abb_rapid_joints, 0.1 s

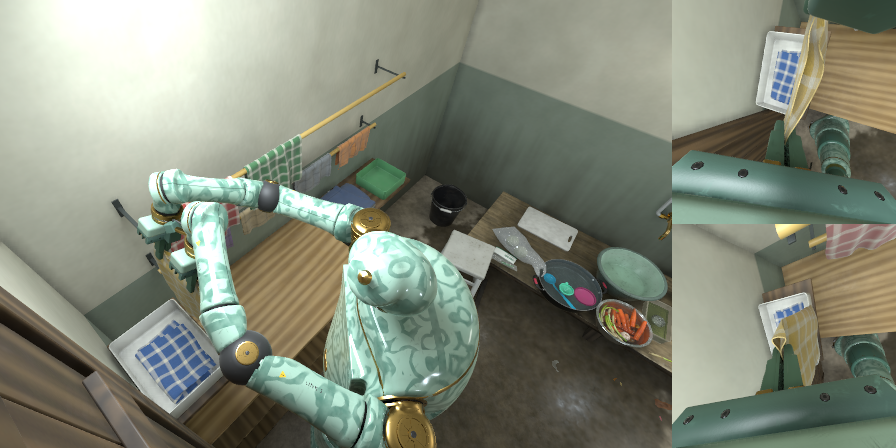R joints 85 31 -49 79 120 -132 -46, 563 -202 1512, 33 20 -92, -64 -67 -38, 3. L joints 107 -19 -78 53 131 -141 77, 464 -104 1512, 32 20 -93, -65 -67 -36, 3. Torso joints 660. Base. Camera 171 351 2275, -6 -64 -76, -100 5 4
T_ROB_R: MoveAbsJ [85.2,30.6,-48.8,79.3,119.8,-131.6,-46.3], vmax, fine, tool0;
T_ROB_R: g_MoveTo 2.7;
T_ROB_L: MoveAbsJ [106.6,-18.6,-78.0,53.1,130.9,-140.9,77.5], vmax, fine, tool0;
T_ROB_L: g_MoveTo 2.7;
Set_torso [660.2];
Set_base [0.0,0.0,0.0];

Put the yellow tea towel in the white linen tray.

T_ROB_R: MoveAbsJ [85.4,28.6,-48.7,76.9,118.2,-131.2,-47.4], vmax, fine, tool0;
T_ROB_R: g_MoveTo 0.1;
T_ROB_L: MoveAbsJ [106.0,-18.0,-77.6,52.5,129.6,-140.7,76.1], vmax, fine, tool0;
T_ROB_L: g_MoveTo 0.0;
Set_base [0.2,0.0,0.0];
